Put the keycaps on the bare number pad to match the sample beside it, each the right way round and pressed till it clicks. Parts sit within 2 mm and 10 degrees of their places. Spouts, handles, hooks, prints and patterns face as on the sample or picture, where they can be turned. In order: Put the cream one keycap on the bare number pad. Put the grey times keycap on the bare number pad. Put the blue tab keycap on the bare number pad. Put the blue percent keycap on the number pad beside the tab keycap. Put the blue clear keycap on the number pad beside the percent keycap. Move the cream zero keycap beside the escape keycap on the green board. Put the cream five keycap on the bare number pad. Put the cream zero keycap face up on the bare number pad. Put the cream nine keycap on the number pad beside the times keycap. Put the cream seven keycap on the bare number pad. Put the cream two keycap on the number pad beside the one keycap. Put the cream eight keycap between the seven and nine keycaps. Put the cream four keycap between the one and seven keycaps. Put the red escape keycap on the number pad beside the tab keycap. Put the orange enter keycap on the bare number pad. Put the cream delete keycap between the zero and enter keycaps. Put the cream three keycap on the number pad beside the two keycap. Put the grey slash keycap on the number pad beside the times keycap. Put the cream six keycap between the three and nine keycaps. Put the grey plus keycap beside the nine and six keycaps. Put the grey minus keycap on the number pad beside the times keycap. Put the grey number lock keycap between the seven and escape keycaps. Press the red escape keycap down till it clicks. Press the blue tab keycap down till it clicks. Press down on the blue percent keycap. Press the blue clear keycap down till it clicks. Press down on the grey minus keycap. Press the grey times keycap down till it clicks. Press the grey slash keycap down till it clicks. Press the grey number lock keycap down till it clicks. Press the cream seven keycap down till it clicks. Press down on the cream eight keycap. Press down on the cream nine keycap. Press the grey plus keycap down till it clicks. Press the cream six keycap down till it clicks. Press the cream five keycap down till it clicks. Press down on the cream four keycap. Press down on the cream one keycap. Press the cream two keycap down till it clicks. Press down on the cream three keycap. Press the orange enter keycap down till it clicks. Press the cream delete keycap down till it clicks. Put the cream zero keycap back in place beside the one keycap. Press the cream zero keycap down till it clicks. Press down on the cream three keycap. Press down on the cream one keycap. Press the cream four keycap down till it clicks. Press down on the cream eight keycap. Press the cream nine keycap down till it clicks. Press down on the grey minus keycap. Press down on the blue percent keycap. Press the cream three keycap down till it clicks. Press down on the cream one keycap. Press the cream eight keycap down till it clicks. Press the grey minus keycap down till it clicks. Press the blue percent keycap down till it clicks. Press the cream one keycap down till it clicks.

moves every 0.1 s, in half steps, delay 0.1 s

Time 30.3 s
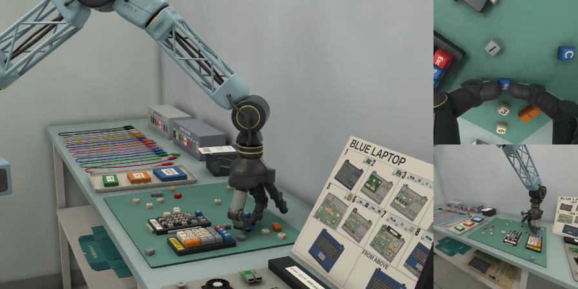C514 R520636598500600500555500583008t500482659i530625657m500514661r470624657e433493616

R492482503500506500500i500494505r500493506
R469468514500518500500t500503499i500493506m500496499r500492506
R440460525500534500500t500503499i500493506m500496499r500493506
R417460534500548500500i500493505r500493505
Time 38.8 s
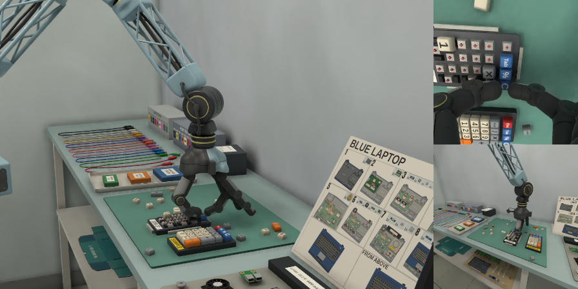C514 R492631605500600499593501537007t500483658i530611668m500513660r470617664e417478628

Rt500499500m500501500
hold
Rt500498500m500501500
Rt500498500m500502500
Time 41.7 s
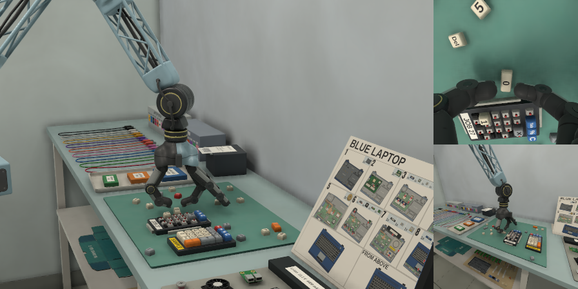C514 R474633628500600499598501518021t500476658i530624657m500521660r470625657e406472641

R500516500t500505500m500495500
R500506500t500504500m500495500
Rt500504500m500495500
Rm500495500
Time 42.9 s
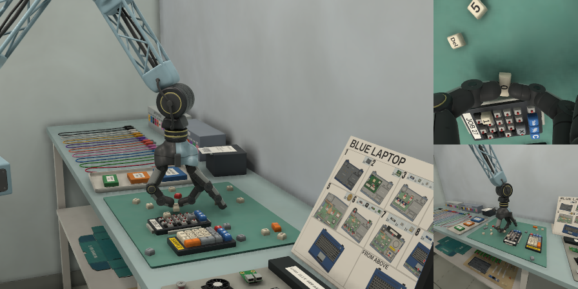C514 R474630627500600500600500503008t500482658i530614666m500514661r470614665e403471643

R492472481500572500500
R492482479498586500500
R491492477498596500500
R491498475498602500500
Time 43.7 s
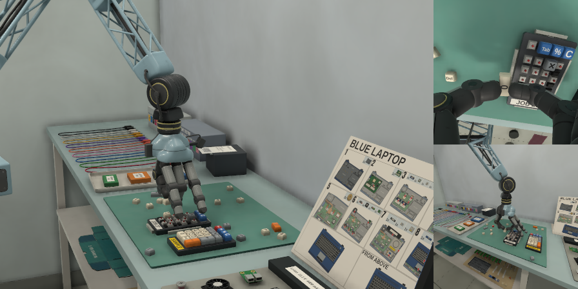C514 R470626618500600501531501405008t500482659i530617664m500514661r470611668e400473656

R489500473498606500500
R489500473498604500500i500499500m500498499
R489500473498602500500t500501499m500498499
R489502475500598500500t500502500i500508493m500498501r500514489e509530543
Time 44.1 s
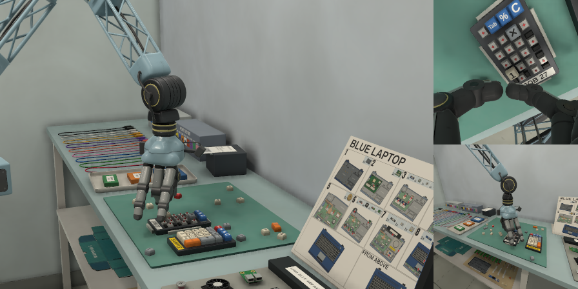C514 R467626611500600500448500414001t500484657i530615664m500509659r470611668e401478664

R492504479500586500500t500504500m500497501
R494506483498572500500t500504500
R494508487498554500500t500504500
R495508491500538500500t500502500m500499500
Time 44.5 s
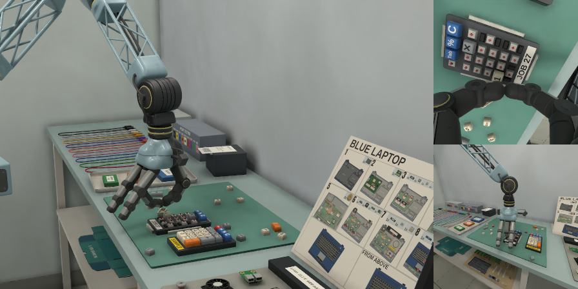C514 R466627608500600500413500450000t500487658i530624658m500508660r470624658e403484671

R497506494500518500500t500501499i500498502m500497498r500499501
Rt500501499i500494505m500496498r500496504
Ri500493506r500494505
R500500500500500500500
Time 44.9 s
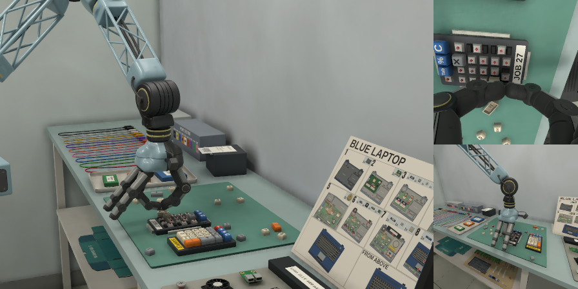C514 R465628607500600500408500461000t500487658i530619661m500507660r470621660e404485672

Rt500497500i500499501m500502500r500499501
R500500502498498500500t500488502i500504497m500514501r500503497
R500500504496492498500t500482500i500507494m500522500r500505495
R499500510492486499500t500482500m500520500
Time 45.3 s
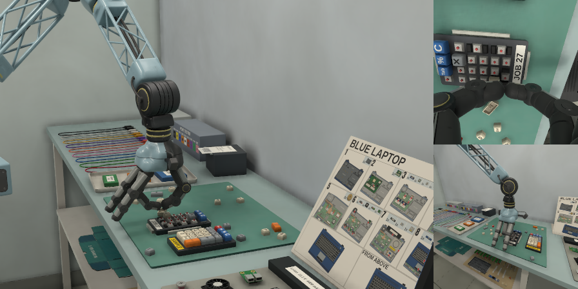C514 R466628607501600499409500459017t500478659i530622660m500519660r470619662e404485672

R498498516488478497500r500503497
R498500522483472494500t500494500r500503497
R497500528479462490500i500502498m500502500r500503497
R496500533475452489500r500503497
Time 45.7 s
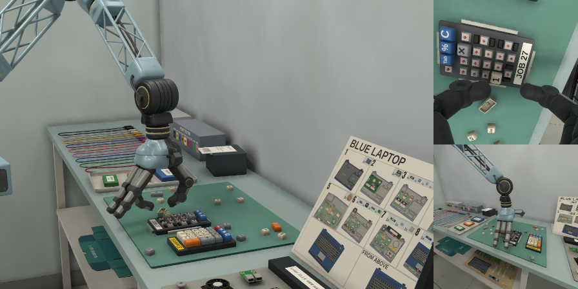C514 R465628610504599490416498445039t500467658i530623659m500530660r470617663e397483678

R494500537474448485500
R496502537474448481500i500503497
R496504535477450478500i500503497
R496506535479452478500r500506495
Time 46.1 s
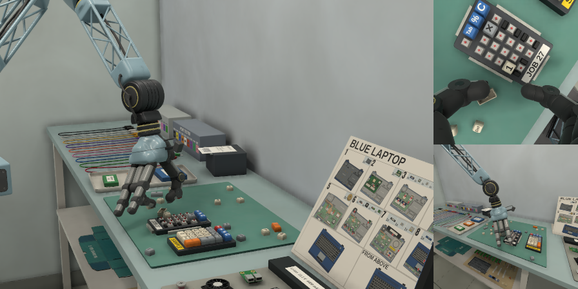C514 R465628619525594476446493416041t500467658i530623659m500531660r470615665e385477679

R495506525486460481500
R496506517490472485500
R497504512495480489500r500505496
R497506512495482491500r500505496e519476421
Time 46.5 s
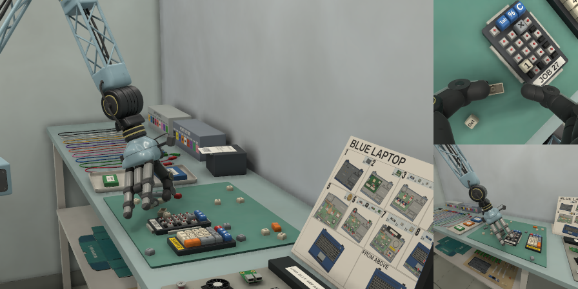C514 R465629623541588476465490407041t500467658i530622659m500531660r470619662e385467660

R497506512495482491500r500505496e519484437
R500508514497480488500r500504496e522492447
R498510514499480488500
R497514510499486490500
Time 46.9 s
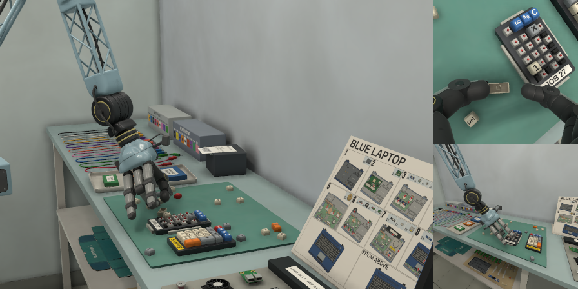C514 R465631626551584479478489403041t500467658i530622659m500531660r470623658e390465650

R499516506499492494500
R500522504
R500524500
R500520498
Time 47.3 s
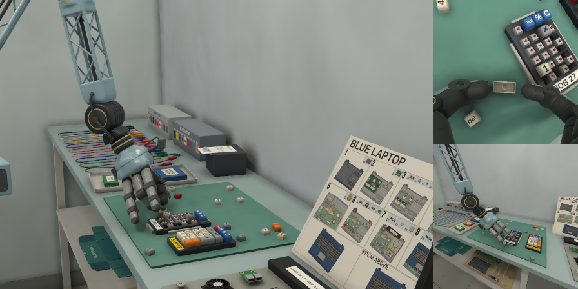C514 R465635627554582480481489402041t500467658i530622659m500531660r470624657e395467648

R500512498
hold
R500502500
hold
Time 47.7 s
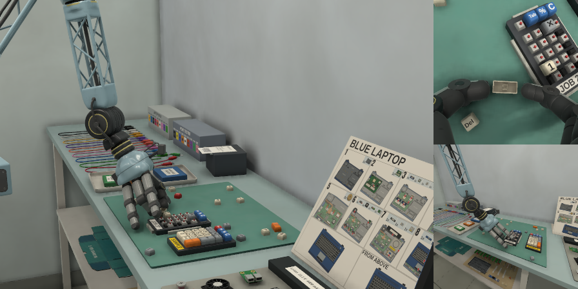C514 R465636627554582481481489402040t500467658i530622659m500531660r470624657e397468648

hold
Rt500503500i500502498m500497500
Rt500505500m500495500
Rt500505500m500495500
Rt500505500i500503497m500495500
Rm500495500
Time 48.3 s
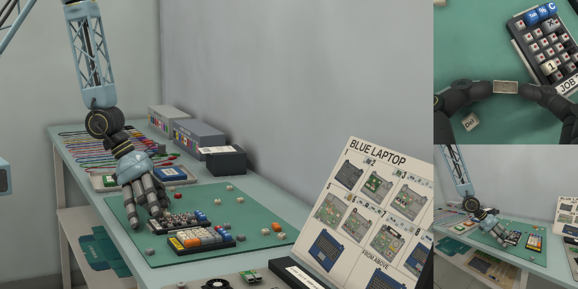C514 R464636627554582481481489402030t500471658i530621660m500525660r470624657e397468648

Rt500503500m500495500
Rt500499499i500503497m500498499r500499501
Rt500500499i500500499m500498498r500494505
Ri500499501r500493506
Rt500502499i500499501m500496499r500492506
Rr500493505
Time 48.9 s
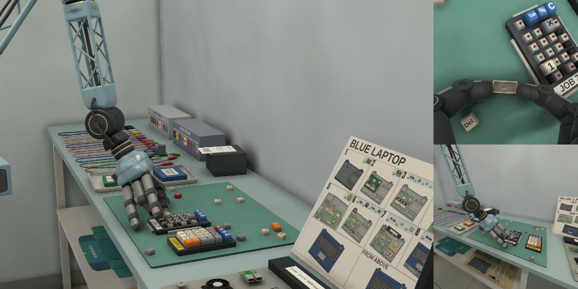C514 R464636626554582480481489402029t500471658i530618663m500524660r470618662e397468648

Ri500499500r500493505
hold
hold
Ri500495504r500495504
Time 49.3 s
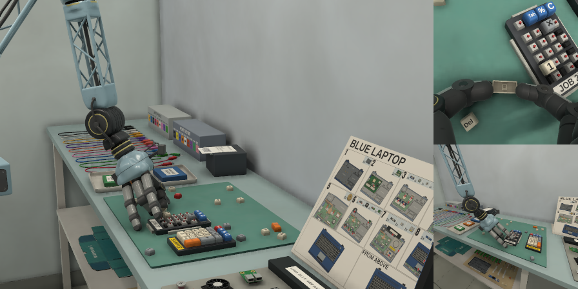C514 R464636626553582480481489403028t500471658i530616664m500523660r470615664e397468649

R500498502
R500494502
R502490502i500499501
R504490504502500504500
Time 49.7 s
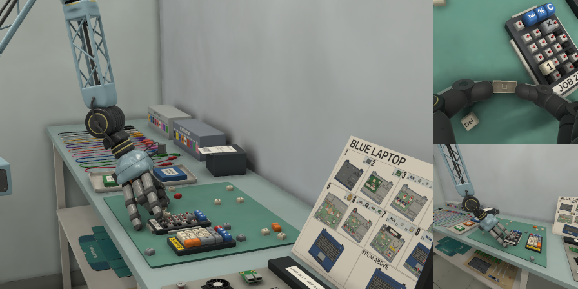C514 R464635626553582480481489403027t500472657i530612667m500523660r470613666e395468649

R507488509501502512500t500503500i500502498r500498501
R510486515500504518500
R510490519502504518500
R510494519502502518500i500498501m500496498
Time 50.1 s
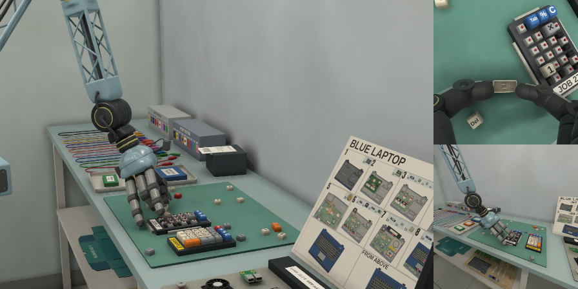C514 R466633629544587480480488403027t500473658i530613666m500523661r470610668e390467655

R512496515502502518500
R510496517502502516500
R510496515500504516500
R510498513500504516500
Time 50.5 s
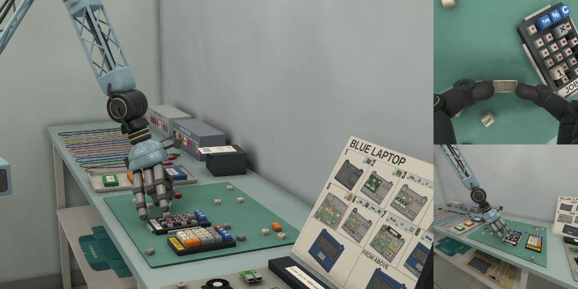C514 R468632632533593481480487403027t500473658i530611667m500523660r470610668e386472670

R514498521500504520500e502530550
R519498526503504530500e522532534
R524498534504506540500e540536520
R526500537505508544500e558536499
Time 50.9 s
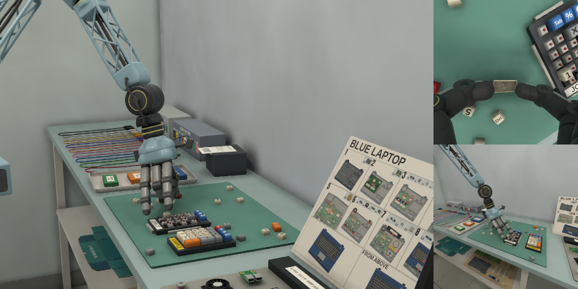C514 R470632637517597482480485403027t500473658i530611667m500523660r470610668e390479678

R528500537505508546500e574538481
R531500539508508549500
R531504543510508551500
R531508547512508553500
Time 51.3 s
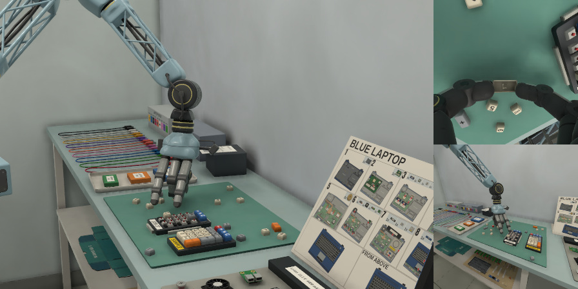C514 R475632645483597485479482404027t500473658i530611667m500523660r470610668e406490677

R533510547514508553500
R533512547514508553500
R527514541513506547500
R519516530512506535500
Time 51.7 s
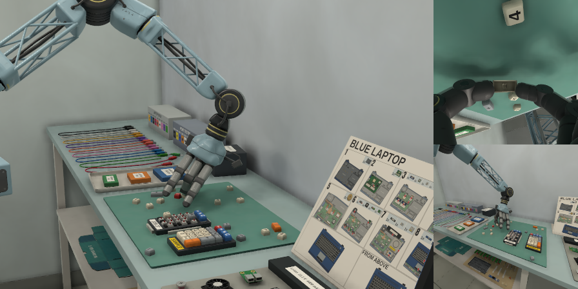C514 R481633655448585493481481404027t500473658i530611667m500523660r470610668e426509673

R512514519510504521500
R507510509507502511500
R502508504
R500508502502502502500
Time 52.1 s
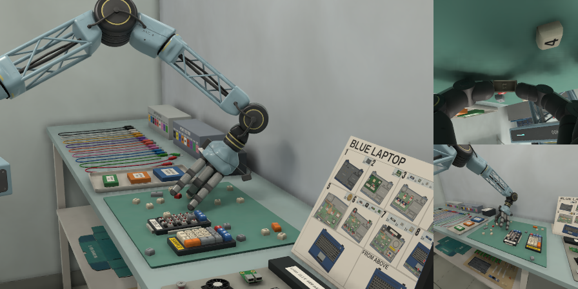C514 R483636659437577499482483403027t500473658i530611667m500523660r470610668e432517670

hold
R500504500
hold
hold
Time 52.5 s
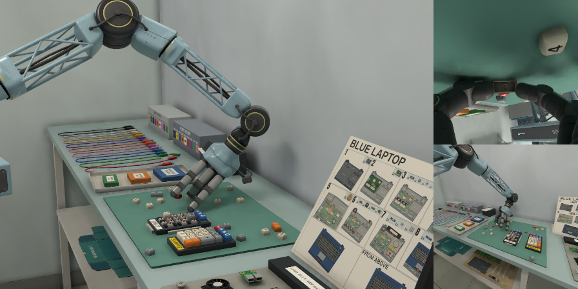C514 R483636659436577500481484403027t500473658i530611667m500523661r470610668e433517670

Rt500501500m500497499
Rt500501500m500499500
Rt500499500m500501500
hold
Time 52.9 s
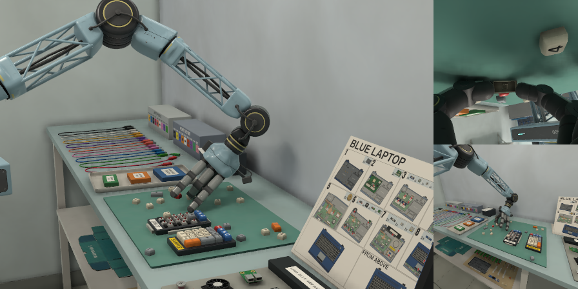C514 R483636659436577500481484403027t500473658i530611667m500523661r470610668e433517670

Rt500498500m500501500
Rt500497500m500502499
R500502500t500494501m500504500
Rt500490501i500505496m500508500r500506496
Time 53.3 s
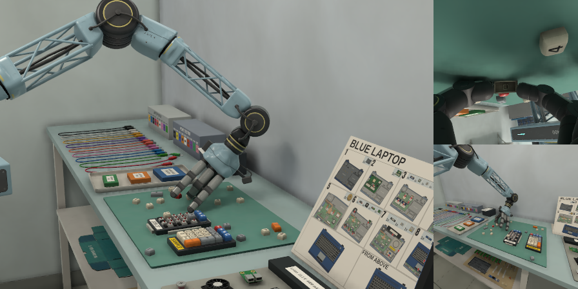C514 R483636659436577500481484403031t500472657i530611667m500526660r470610668e433517670

Rt500489501i500509493r500510493
Rt500489501i500510492r500511492
Rt500491502i500508494r500508493
Rr500505496
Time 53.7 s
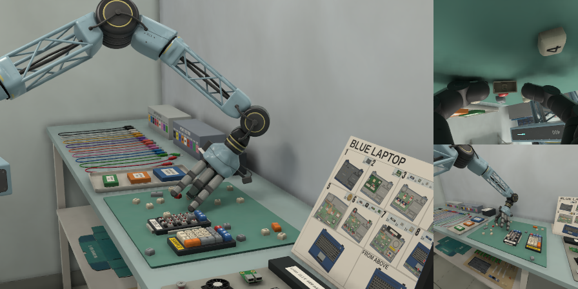C514 R483636659437577500481484403044t500465656i530620660m500532661r470620661e433517670

Rt500494503i500503498r500503497
Ri500502499m500500499
hold
Rt500495503
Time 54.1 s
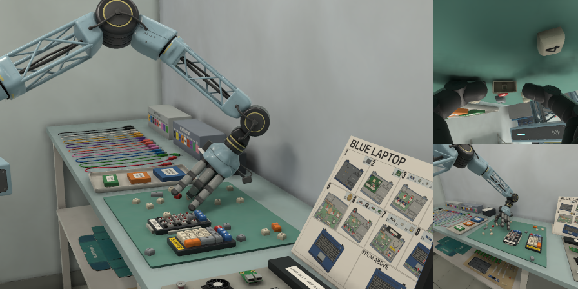C514 R483636658437577500481484403045t500463657i530625657m500532660r470621660e433517669

R498500504r500503497
R498494504r500503497
R498486502t500496503i500502498r500503497
R500472500499500494500t500499501r500503497
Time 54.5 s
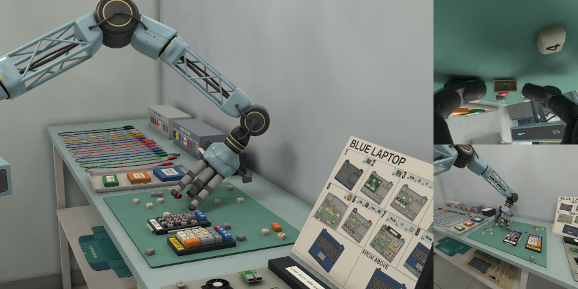C514 R483635659437577500481484403049t500460659i530623658m500532660r470619662e432516670

R500464500498502482500t500504499r500507494
R500462500498506466500t500506498r500507494
R498466500497506452500r500508493
R498472500498506444500r500503497
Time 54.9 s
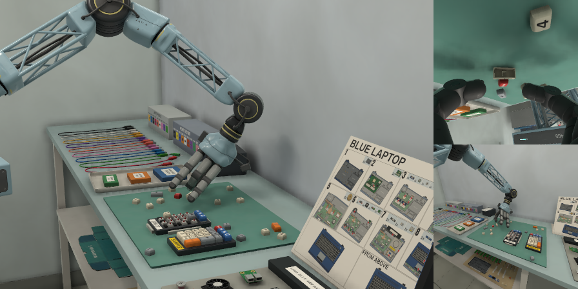C514 R483629659450587501476487404046t500463659i530623659m500532660r470623658e421501671

R498480502497504440500
R498488500497504442500
R498492500497502452500
R498496500498502464500
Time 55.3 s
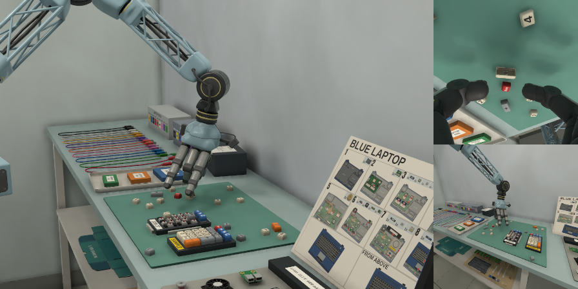C514 R484625659492600501469498405044t500465658i530623659m500532660r470625657e402483672

hold
R500500500499500494500
R502500500
hold
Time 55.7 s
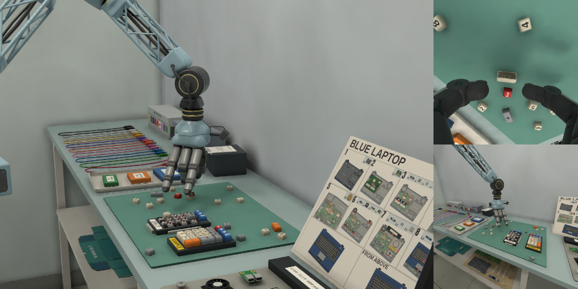C514 R484625659500600500469500405044t500465658i530623659m500532660r470625657e398480672

hold
Re503494488
Re507488471
Re510484465
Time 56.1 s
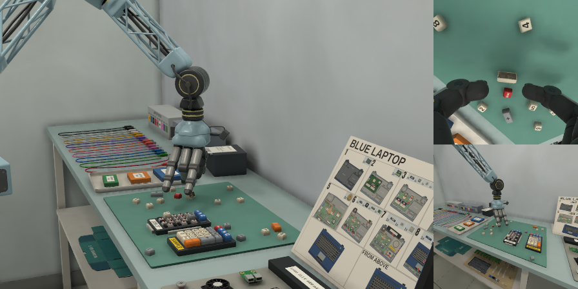C514 R484625659500600500469500405044t500465658i530623659m500532660r470625657e399479669

Re510486465
Re510486465
Re508488463
Re508490465
